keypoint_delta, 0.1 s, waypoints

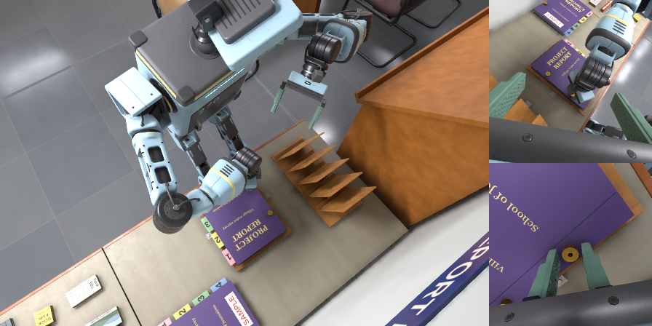R -2 1144 448, 1 100 0, -8 1 100, 29. L 130 795 525, -39 65 -66, -89 -8 45, 110. Base. Camera 1195, -2 90 43, 100 2 0

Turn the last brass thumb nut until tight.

R502500500501500513496500487 L500500500 B500500500
